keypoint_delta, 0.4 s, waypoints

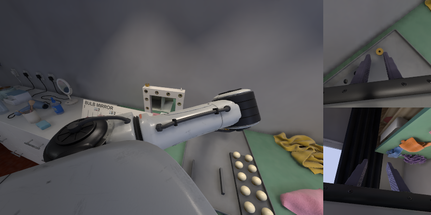R 545 334 -177, 86 50 -2, 2 0 100, 56. L 420 488 549, 40 84 36, 65 1 -76, 37. Base. Head 65 33. Camera 568, 0 55 84, 100 0 0

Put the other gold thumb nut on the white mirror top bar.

R500500500 L508522493506494509503496505 B500500500 E499500
